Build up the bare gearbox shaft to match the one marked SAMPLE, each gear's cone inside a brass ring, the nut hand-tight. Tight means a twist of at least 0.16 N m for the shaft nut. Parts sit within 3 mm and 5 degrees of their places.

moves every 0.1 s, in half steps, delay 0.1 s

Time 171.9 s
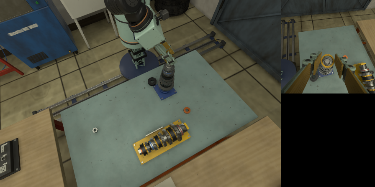C563 R527632366553585506512500401047e478469435

R500500500
R500502500
R500512500
R500524500
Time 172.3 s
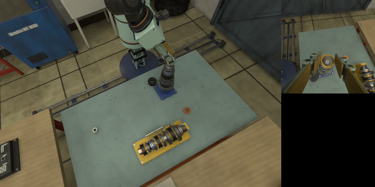C563 R527633366553585506512500401047e478469434

R500536498
R500540498
R500536500
R498528502
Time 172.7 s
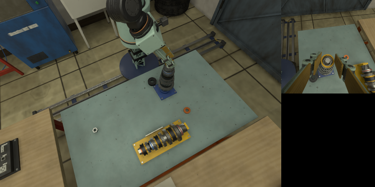C563 R527641366553584507512500401047e478473427

R498520502
R500516500
hold
hold
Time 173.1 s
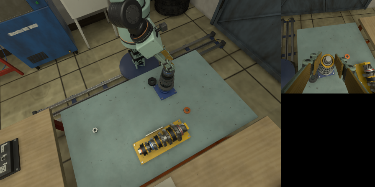C563 R527645366553585506512500401047e478474425

hold
R500502500500500502523
hold
hold
hold
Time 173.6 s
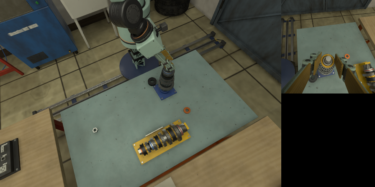C563 R527645366552585506512499401052e479474425

hold
hold
R492500499500502498500
R474502498500504498500
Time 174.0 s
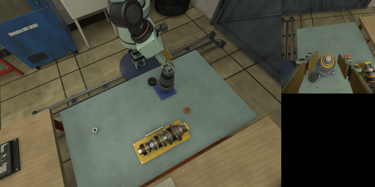C563 R527645366552585506512500401071e478474425

R454516500502510496500
R442540502501518492500
R439562513501520490500
R440570525499518492500
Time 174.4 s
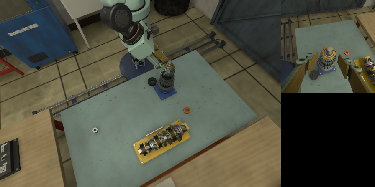C563 R517651366557582501502500400071e469478419

R444572532500516494513
R451576536500512494500
R456582533500510496500
R464584533500510496500
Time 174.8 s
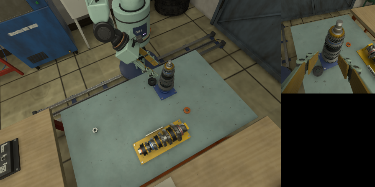C563 R505668373562578494491500400077e455489407

R477586534500508498500
R492590531500506498500
R508588525500502498500
R516582521502500498500
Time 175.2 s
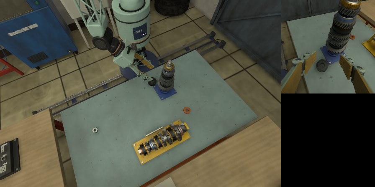C563 R501687380565575490486500401084e447508390

R517566515500500498500
R513548507
R506528504500500502500
R502512502
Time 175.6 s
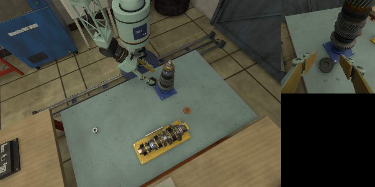C563 R504700382567574490486500401084e446520381

hold
hold
hold
R500520500
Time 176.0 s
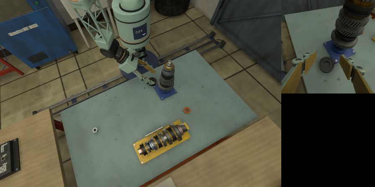C563 R504701382566574491486500401084e446520381

R500542500
R500550498
R500542500
R500532502
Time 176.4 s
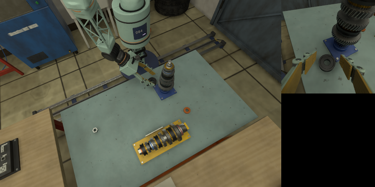C563 R504709382566574491486500401084e445531375

R500522500
R498510500
hold
hold
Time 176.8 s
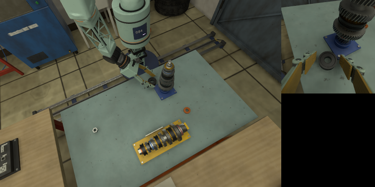C563 R504713382566574491486500401084e445534373

R500500500500500500468
hold
hold
hold
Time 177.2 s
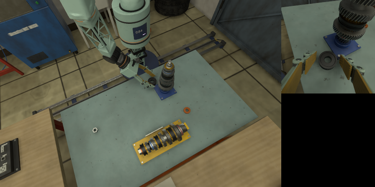C563 R504713382566574491486500401065e444534373

hold
hold
hold
hold
R500478500
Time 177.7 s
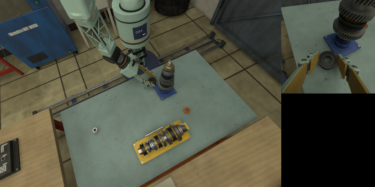C563 R504713382566574491486500401063e445534373

R500452500
R494424504
R490406507500500500500
R485396511
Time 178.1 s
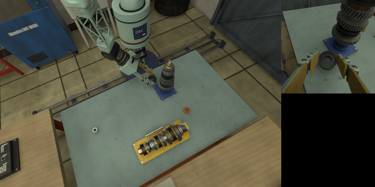C563 R503698383566575490485499401063e446517383

R483396513
R491396511
R500394506
R512396501502496498500
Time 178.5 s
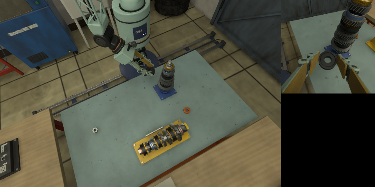C563 R501678385565575490485499401063e448494403

R522396496500494498500
R529398492500494496500
R529398490500494496500
R529398490500494496500
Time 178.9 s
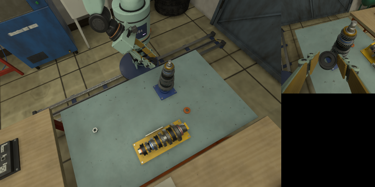C563 R506656384565575492489500401063e457476424

R529398488500496496500
R532406477500496496500
R540420467500496496500
R550446448500496496500
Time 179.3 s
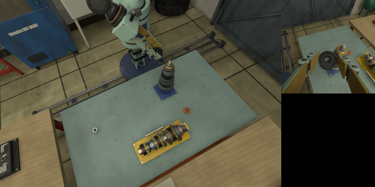C563 R514632380565576495493500400063e465465441

R557468437498496494500
R550494442
R537508457
R520516472498502496500
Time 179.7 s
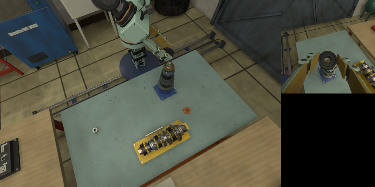C563 R524629369566575498496501400063e471468436

R509520485
R502512494
hold
hold
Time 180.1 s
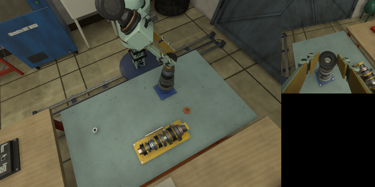C563 R526632366567574497495500400063e471470432

R500516502
R500532500
R500540498
R498536500
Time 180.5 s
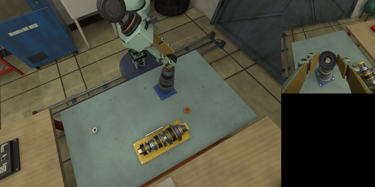C563 R526637366567574497495500400063e471473427

R498528500
R500518500
R500508502
R500502500500500500500
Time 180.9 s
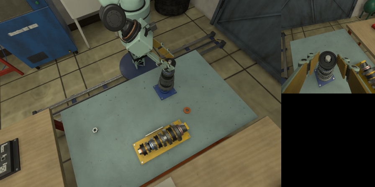C563 R526643366567574497495500400063e471475424

hold
hold
R500502500500500500523
hold
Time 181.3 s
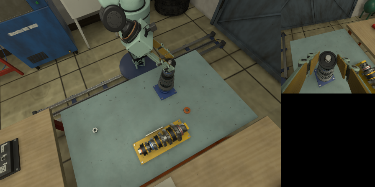C563 R526643366567574497495500400063e471476423

hold
hold
R504500500
R522496498
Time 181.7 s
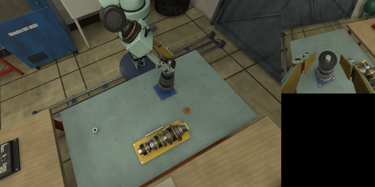C563 R526643366567574497495500400086e471476423

R546494494500500502500
R571502483500502504500
R586512467498504506478
R586526449498504506500
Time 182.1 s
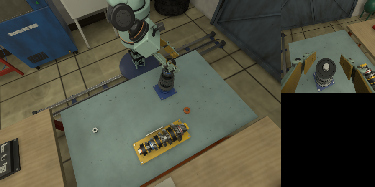C563 R538643363565576497494501400086e481476423

R578538440498502506500
R563552433498500506500
R553560432498498506500
R537572433496496506500
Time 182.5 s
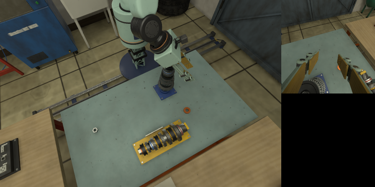C563 R555654348560580499496502400064e493486411

R527582434496496504500
R515588441496496504500
R508592445496496504500
R506596449494498504500
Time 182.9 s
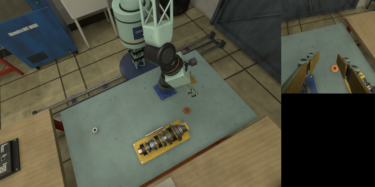C563 R560673336556583503501502400064e499503394

R504598452494498504500
R501596462496498504500
R500590470496500504500
R501570482
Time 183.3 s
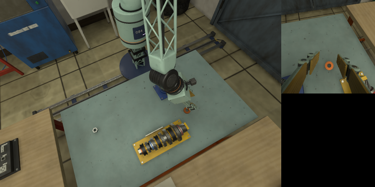C563 R560692328554584504504502400064e502521381

R499546492494502502500
R498524498
hold
hold
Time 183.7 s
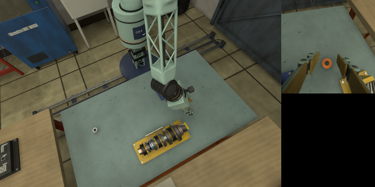C563 R560701326553585502504500400064e503525379

hold
R498522498
R498542498
R500550500
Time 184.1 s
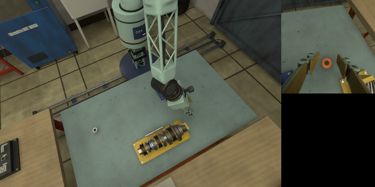C563 R560704326553585502503500400064e504528377

R500542502
R500532500
R500524500
R500510500500500500500
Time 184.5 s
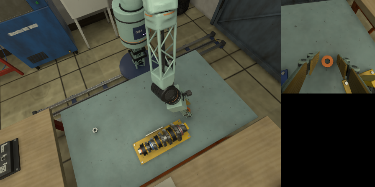C563 R560712326553585502504500400064e505534373

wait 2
R500500500500500500468
hold
R500500500
hold
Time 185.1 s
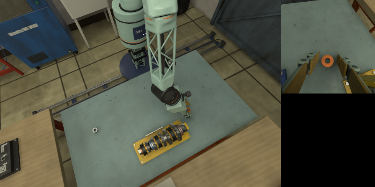C563 R560713326553585502504500400064e505535373

hold
hold
hold
hold
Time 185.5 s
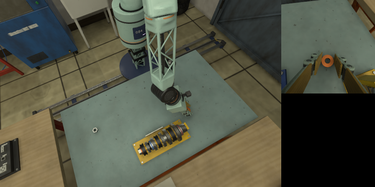C563 R560713326553585502504500400043e505535373

hold
hold
R500478500
R498450502
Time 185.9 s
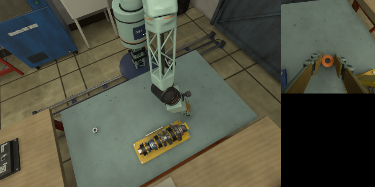C563 R560710326553585502503500400042e504533374

R494420506
R491406511
R485398519
R480398528
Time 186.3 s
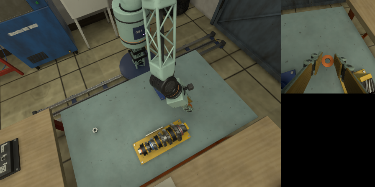C563 R558692328553585501503499400042e501517384

R474400532
R471402536
R471402536
R473400534
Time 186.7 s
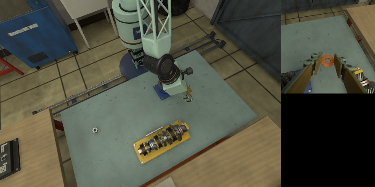C563 R551667337553585500502498400042e495499398

R474400532
R474400532
R474402532
R473402534
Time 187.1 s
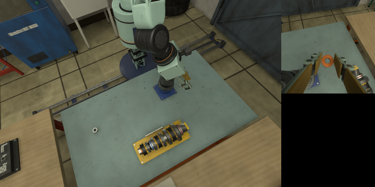C563 R546648343553585500503499400042e490483414

R465410543
R456420554
R447440564
R441464571
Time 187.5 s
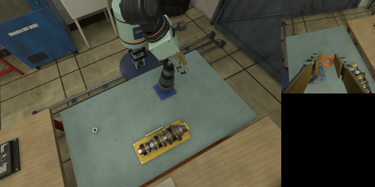C563 R535630356553585500503498400042e483471432

R449488562
R459504547
R474516530
R485520515
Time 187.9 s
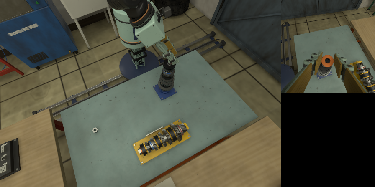C563 R527631365554584501503499400042e478467438

hold
hold
R500500502
hold
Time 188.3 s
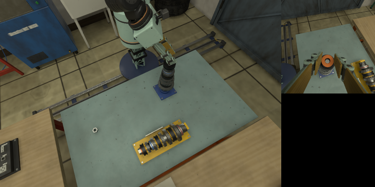C563 R527632366553585502504500400042e478468437

hold
hold
R500510498
R500518498
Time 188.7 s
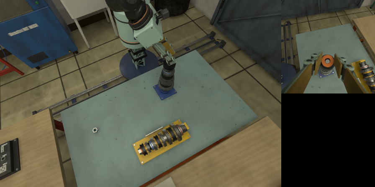C563 R527634366553585502504500400042e478468436

R500522500
R500520500
R500518500
R500512500
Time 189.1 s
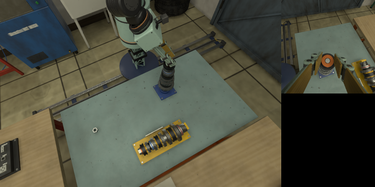C563 R527638366553585502504500400042e478470433

R500506500
hold
hold
R500502500500500502523
hold
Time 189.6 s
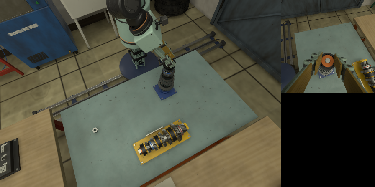C563 R527638366553585502504500400042e478470432

hold
hold
hold
hold
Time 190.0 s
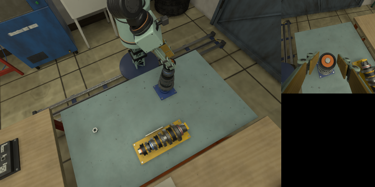C563 R527638366553585502504500400065e478470432

R488498497
R467496490500498500500
R442496480498490504500
R421500470499480508500
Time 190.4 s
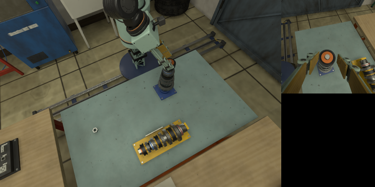C563 R518638363551586504509499400065e475471431

R413506467499474514490
R413512465499470516500
R425514468497466518500
R431518467495466518500
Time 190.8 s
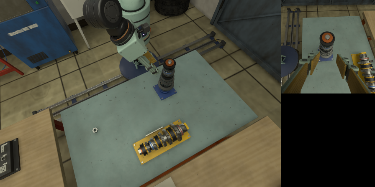C563 R500640355540591513532499405055e470475424

R437520469493466519500
R441522468493466519500
R447522468491468519500
R450522470489468519500
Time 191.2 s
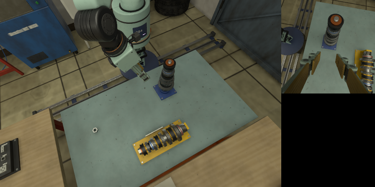C563 R488645348526595516555499416055e469480418

R451524468489466517500
R453526465489466517500
R455528465487466517500
R457528467487466515500
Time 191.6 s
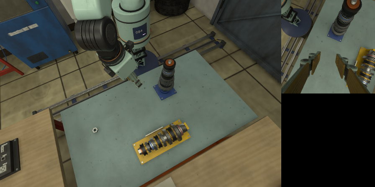C563 R478650341513598514574499433055e469483413

R457528465487466513500
R455532463487466511500
R455532463487466509500
R453532463487464509500
